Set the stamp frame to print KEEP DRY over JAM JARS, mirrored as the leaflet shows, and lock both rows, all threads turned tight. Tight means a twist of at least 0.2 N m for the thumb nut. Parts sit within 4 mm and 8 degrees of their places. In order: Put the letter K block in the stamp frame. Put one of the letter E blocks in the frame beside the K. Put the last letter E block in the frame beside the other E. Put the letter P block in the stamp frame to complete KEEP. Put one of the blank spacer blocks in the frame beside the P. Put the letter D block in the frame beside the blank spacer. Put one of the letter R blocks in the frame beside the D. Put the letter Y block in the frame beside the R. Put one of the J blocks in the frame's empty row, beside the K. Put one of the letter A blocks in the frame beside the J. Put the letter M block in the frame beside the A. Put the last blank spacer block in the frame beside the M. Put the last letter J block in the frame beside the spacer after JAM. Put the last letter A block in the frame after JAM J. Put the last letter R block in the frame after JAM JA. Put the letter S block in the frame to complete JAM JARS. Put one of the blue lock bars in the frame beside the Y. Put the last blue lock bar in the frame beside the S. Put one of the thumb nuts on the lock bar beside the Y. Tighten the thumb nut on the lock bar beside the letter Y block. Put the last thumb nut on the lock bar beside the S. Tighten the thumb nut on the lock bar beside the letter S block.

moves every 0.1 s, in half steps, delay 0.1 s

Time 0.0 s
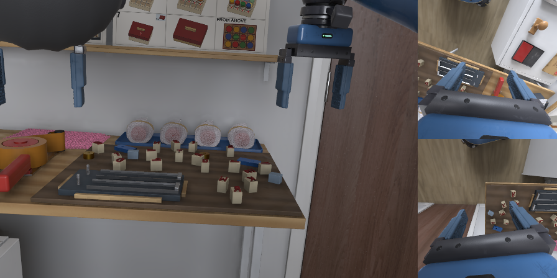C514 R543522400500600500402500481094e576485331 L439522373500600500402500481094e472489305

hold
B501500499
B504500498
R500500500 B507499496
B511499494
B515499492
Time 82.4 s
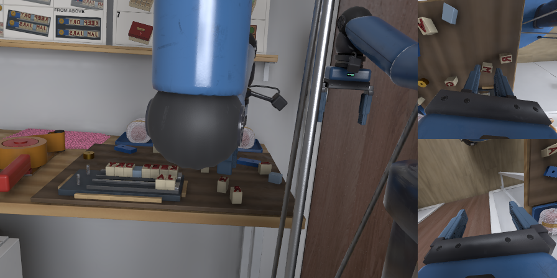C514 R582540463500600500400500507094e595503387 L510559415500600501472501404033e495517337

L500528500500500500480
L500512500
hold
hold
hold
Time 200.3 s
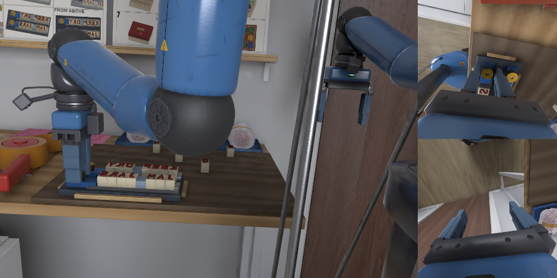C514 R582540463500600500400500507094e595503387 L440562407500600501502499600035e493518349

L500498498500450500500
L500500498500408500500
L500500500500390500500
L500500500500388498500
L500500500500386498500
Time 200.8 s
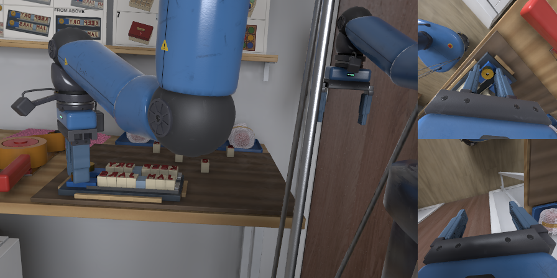C514 R582540463500600500400500507094e595503387 L440562407500600501438499578035e494518349

L498500500500386500500
L500498500500386500500
L500498500500386498500
L500500500500386498500
L500500500500386500500
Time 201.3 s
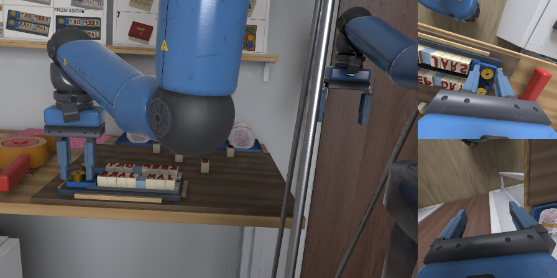C514 R582540463500600500400500507094e595503387 L439562407500600501402500481035e493518349

L500500498500386500500
L500500498500386498500
L500498500500386498500
L500498500500386500500
L500500500500386500500
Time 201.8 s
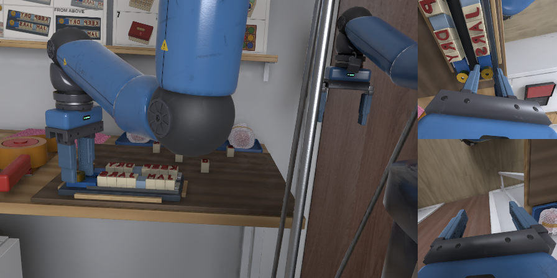C514 R582540463500600500400500507094e596503387 L439562407500600501471501404035e493518349

L500500500500386498500
L500500500500386498500
L500500500500386500500
L500500500500386500500
L500498500500386498500
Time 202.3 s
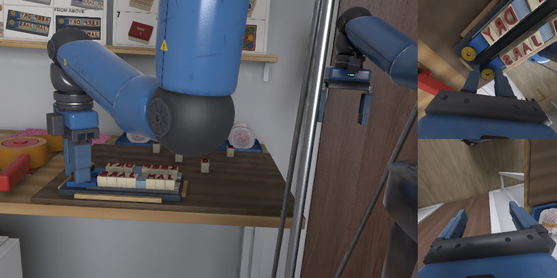C514 R582540463500600500400500507094e596503387 L439562407500600500572500431035e493518349

L500498500500386498500
L500500500500386500500
L500500498500386500500
L500500498500394500478
L500500500500434500500
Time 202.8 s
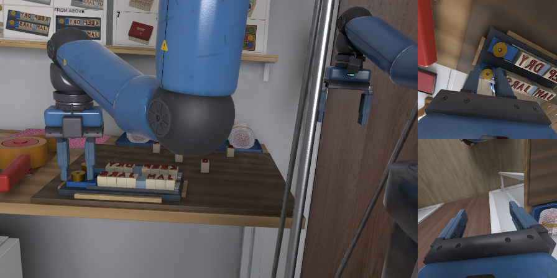C514 R582540463500600500400500507094e596503387 L439562406500600501595500531035e494518349

hold
L500498500500498500500
L500498500500500500500
hold
L500498500500508500500
L500498500500550500500
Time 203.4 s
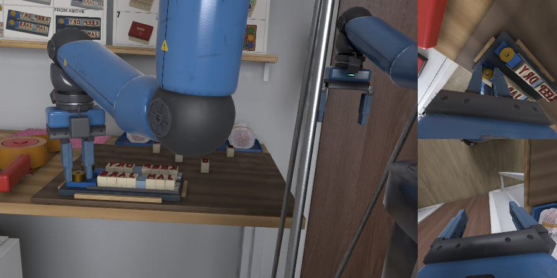C514 R582540463500600500400500507094e596503387 L440562407500600501587500549025e494518349

L500498500500594500500
L500498500500612500500
L500498500500614500500
L500498500500614500500
L500498500500616500500
